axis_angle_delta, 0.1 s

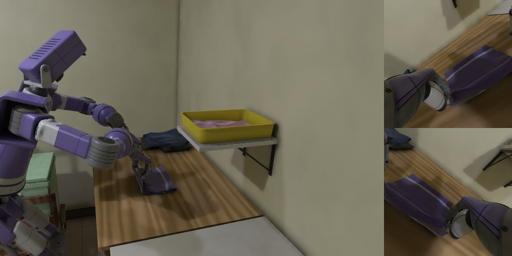R 489 -89 106, -8 -1 -100, 100 1 -8, 0, tips 17 47 121, 23 58 126, 5 56 124, -13 50 122. L 491 145 105, -9 1 -100, -100 1 9, 0, tips 17 -47 121, 21 -62 126, 5 -58 125, -13 -53 122. Base. Camera 270 -1297 731, 34 89 -30, 94 -35 4

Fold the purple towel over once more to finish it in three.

right position: 2.8 0.0 0.7; rotation: 0.05 1.00 0.00 2.3; thumb: 0.5 3.2 -2.1; index: -0.3 -2.7 -1.3; middle: 0.0 -1.2 -0.6; ring: 0.0 0.1 0.0
left position: 2.7 0.1 0.7; rotation: 0.04 1.00 0.01 2.3; gripper: 0.0; thumb: 0.3 -3.2 -2.0; index: -0.2 3.0 -1.3; middle: 0.0 1.3 -0.6; ring: 0.0 0.0 0.0
base: 0.0 0.0 0.0
